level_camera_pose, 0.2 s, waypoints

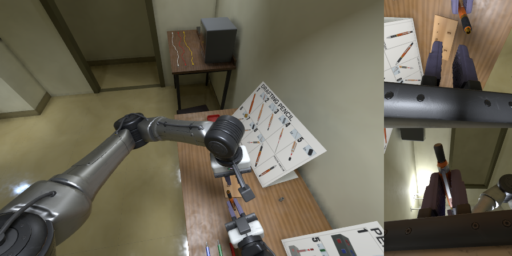R 137 575 135, -22 25 94, -92 26 -28, 12. L 121 459 186, 27 95 -15, -96 27 -6, 18. Base. Camera 750, 0 78 63, 100 0 0
R534644284478525594408526472012 L530615297527595485404527494018 B500500500

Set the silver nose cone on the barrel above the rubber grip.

R534644284478525594408526472000 L537620304523597487406519473024
